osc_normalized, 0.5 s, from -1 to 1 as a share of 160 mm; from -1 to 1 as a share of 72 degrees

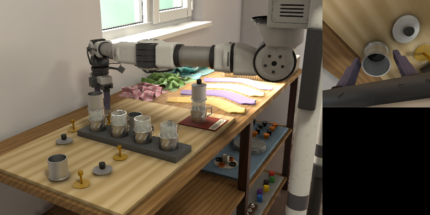R 929 -87 58, 0 0 -100, -91 42 0, 71. Base. Camera -31 996 540, 50 -80 -33, -85 -53 -2

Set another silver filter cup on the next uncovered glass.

[0.000, 0.000, 0.003, 0.000, 0.000, 0.000, 0.16, 0.000, 0.000, 0.000]
